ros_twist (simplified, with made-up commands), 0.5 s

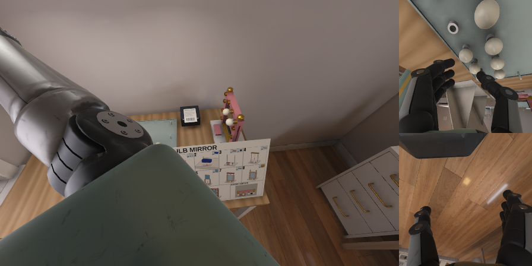R 92 -351 411, 0 -12 -99, 100 4 -1, 126, tips 0 -79 143, 23 77 145, 0 78 144, -23 78 145. L 112 579 851, 15 -44 -88, 93 37 -3, 43, tips 0 31 145, 23 -29 147, 0 -29 147, -23 -29 147. Base. Head 49 53. Camera 100 57 1526, 40 45 -80, 75 -66 0

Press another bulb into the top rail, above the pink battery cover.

right_twist: {linear: {x: 0.000, y: 0.000, z: 0.000}, angular: {x: 0.00, y: 0.00, z: 0.00}}
right_gripper: {position: 0.126}
right_thumb: {thumb_x: 0.000, thumb_y: 0.000, thumb_z: 0.000}
right_index: {index_x: 0.000, index_y: 0.000, index_z: 0.000}
right_middle: {middle_x: 0.000, middle_y: 0.000, middle_z: 0.000}
right_ring: {ring_x: 0.000, ring_y: 0.000, ring_z: 0.000}
left_twist: {linear: {x: -0.001, y: 0.000, z: -0.073}, angular: {x: 0.00, y: 0.00, z: 0.00}}
left_gripper: {position: 0.042}
left_thumb: {thumb_x: 0.000, thumb_y: 0.000, thumb_z: 0.000}
left_index: {index_x: 0.000, index_y: 0.000, index_z: 0.000}
left_middle: {middle_x: 0.000, middle_y: 0.000, middle_z: 0.000}
left_ring: {ring_x: 0.000, ring_y: 0.000, ring_z: 0.000}
cmd_vel: {linear: {x: 0.000, y: 0.000}, angular: {z: 0.000}}
head: {pan: 0.00, tilt: 0.00}
